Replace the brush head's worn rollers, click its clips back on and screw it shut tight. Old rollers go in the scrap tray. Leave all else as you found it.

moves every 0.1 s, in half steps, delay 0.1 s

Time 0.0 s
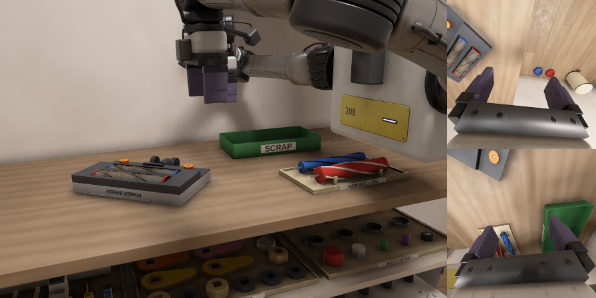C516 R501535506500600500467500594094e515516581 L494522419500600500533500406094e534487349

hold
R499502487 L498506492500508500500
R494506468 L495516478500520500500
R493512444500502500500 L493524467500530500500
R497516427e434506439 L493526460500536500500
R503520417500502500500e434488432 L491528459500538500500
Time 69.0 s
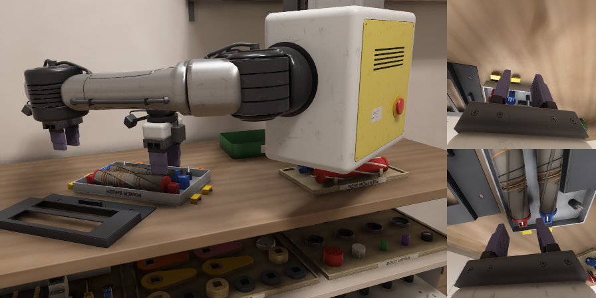C516 R467567456500600500535500594051e506516528 L392564502500600501535499594039e424517426

hold
R480502506
R457506515
R437512524
R429518526
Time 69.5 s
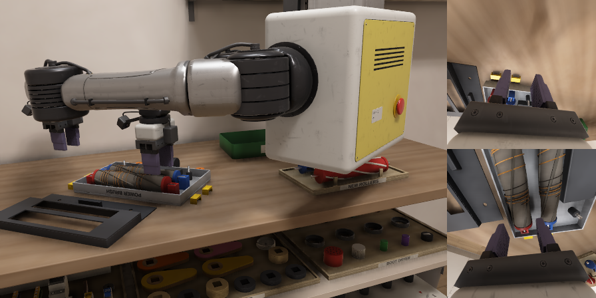C516 R459568459500600500535500594051e505517526 L392564502500600501535499594039e424517426

R450534518
R479546508
R497542501
R501530498
R500514500
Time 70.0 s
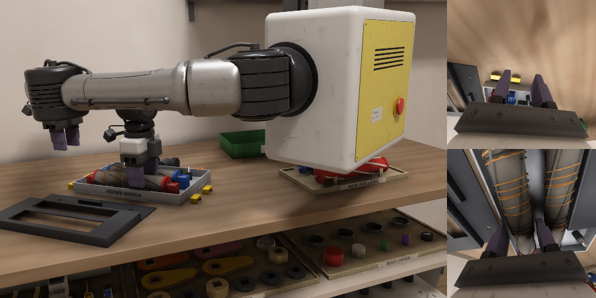C516 R453578462500600500535500594051e505523523 L392564502500600501535499594039e424517426

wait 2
R500500500500500500460
R500500500500500500460
R500500500500500500460
hold
R500500500500500500460
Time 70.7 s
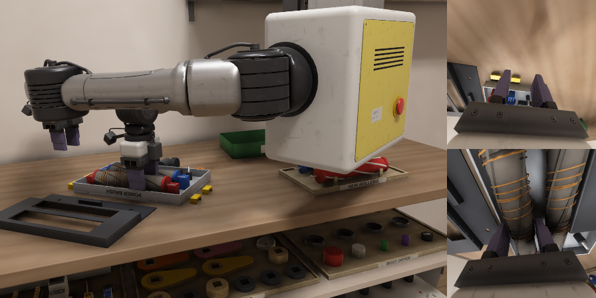C516 R452578462500600500535500594043e505523524 L392564502500600501535499594039e424517426

R501500498500500500490
R501500498500500500490
R500500500498500499490
hold
hold
R501502498500500500500
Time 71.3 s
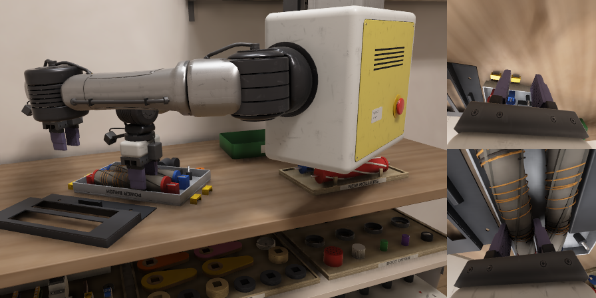C516 R452578462500600500535500594042e505523524 L392564502500600501535499594039e424517426

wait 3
R500490500
R500476500
R498452499
R498436506e500458507
R500438538500490500500
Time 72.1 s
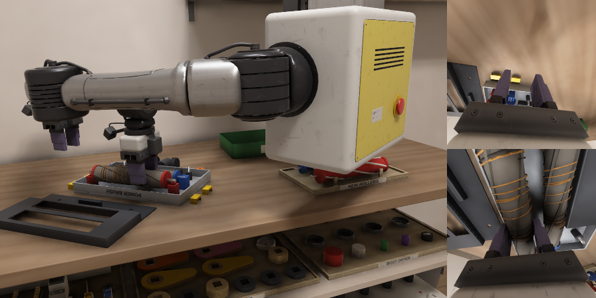C516 R453571461500600500535500594042e505518525 L392564501500600501535499594039e424518426

R502454570500480500500
R504474598500472500500 L501500503
R505492608500470500500
R504500609500468500500
R502500608500468500500
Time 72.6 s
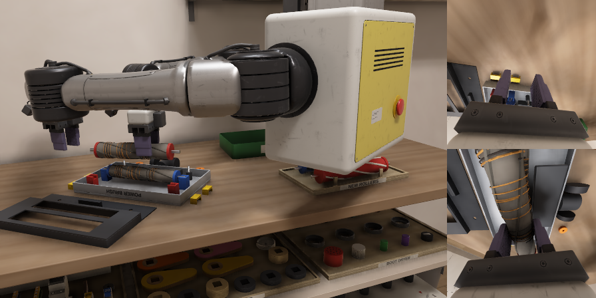C516 R453563480500600499517501599042e511514538 L392564502500600501535499594039e424518426

R504498609502468501500e544494561
R503498611502470501500e544492557
R502498608500470500500e541496550
R504500602501470498500e539500544
R503500580502476501500e530498531
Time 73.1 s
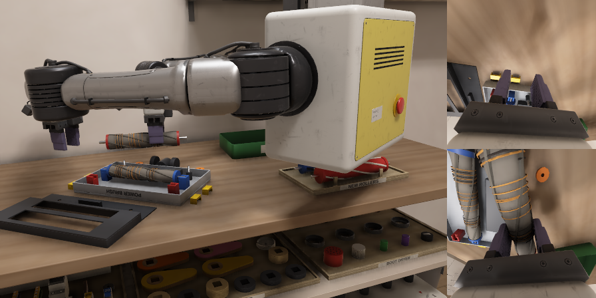C516 R454563513500600499484501599042e524514556 L392564502500600501535499594039e424517426

R501500558502484501500
R501498529500492500500
hold
hold
hold
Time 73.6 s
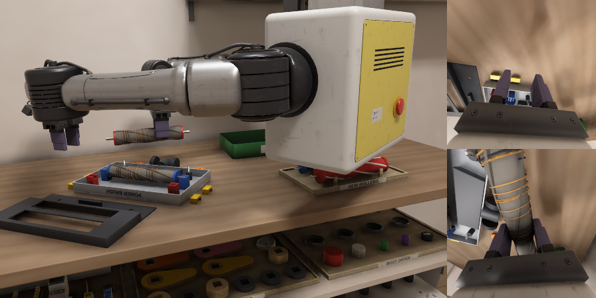C516 R454562523500600500474500597042e527514559 L392564502500600501535499594039e424518426

hold
B497496500
B493488500
B488479500
B483471500
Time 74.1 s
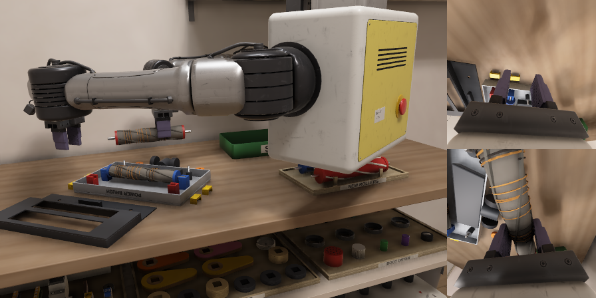C516 R458562524500600500474500597042e532514561 L396564503500600501535500594039e429518428

B479463500
B476456501
B472450501
B470446500
B468443500
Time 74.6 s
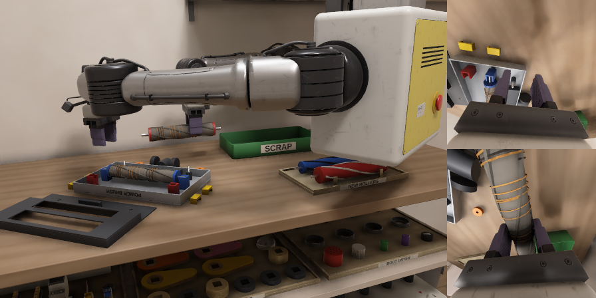C516 R485562533500600500474500597042e558514570 L422564512500600501534499594039e455518437

B466441500
B465440501
B466440501
B468441500
B469445500
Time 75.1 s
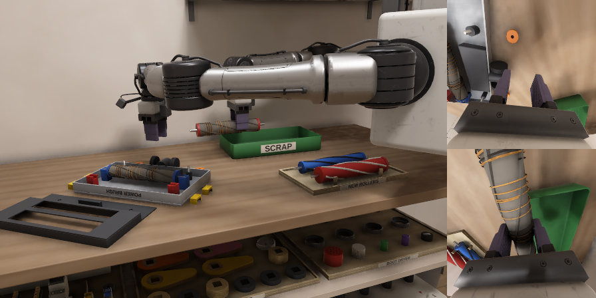C516 R517563544500600500474500597042e586514579 L454564523500600501534499594039e483518446

B470449500
B474454500
B478460500
B481467500
B486475500
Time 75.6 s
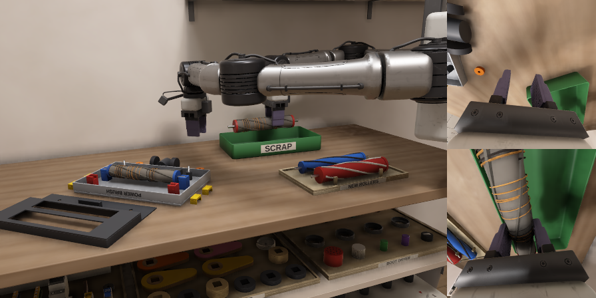C516 R546563555500600500474500597042e619514591 L483564533500600501534499594039e516518458

B491484501
B495492501
hold
hold
hold
